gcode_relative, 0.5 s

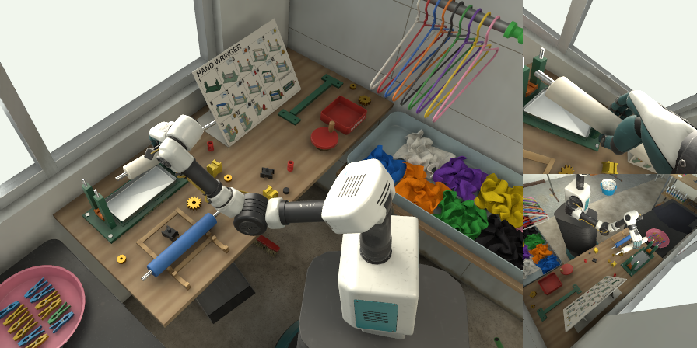R 668 -286 225, 10 -10 -99, 80 -58 14, 36, tips 15 22 124, 20 72 125, 3 72 125, -13 73 121, -27 72 110. Base. Camera 202 539 1255, 13 -61 -78, -98 -20 0

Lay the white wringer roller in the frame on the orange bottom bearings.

G91 G1 X93.0 Y14.3 Z-4.0 A0.0 B0.3 C5.8 S20.7
